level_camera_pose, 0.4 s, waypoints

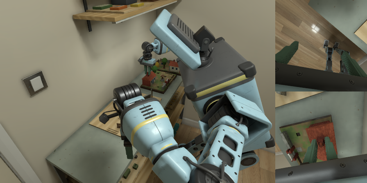R 54 612 1172, 0 100 0, -87 0 50, 20. L -42 497 406, 1 100 0, 9 0 100, 110. Base. Camera 741, -2 56 83, 100 4 0
R514653543500600500413500550020 L490624352501600500509500600110 B500500500

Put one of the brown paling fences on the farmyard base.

R514651543 L490624351
